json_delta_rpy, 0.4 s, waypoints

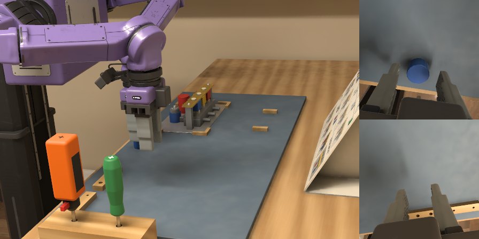R 430 -391 127, 0 0 -100, -6 -100 0, 35. L 320 -161 53, -1 0 -100, -6 -100 0, 54. Base. Camera 807 -1419 558, -27 90 -34, 96 27 -7

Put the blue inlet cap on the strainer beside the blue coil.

{"left": {"position": {"x": 5.4, "y": 0.7, "z": -20.6}, "rotation": {"roll": -0.1, "pitch": -0.2, "yaw": 0.0}, "grip": 0.15}}
